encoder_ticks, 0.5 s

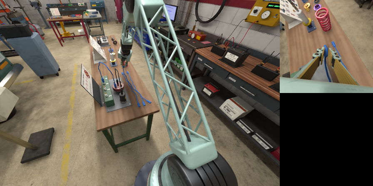R joints 2 50 87 8 13 24, 1083 -24 969, 51 1 -86, -47 -83 -29, 17. Torso joints 154. Camera 55 181 1585, 65 -25 -72, -36 -93 0
2070,2612,3038,2139,2192,2324,17,154

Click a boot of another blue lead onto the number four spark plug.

2051,2631,2892,2243,2498,2438,0,154
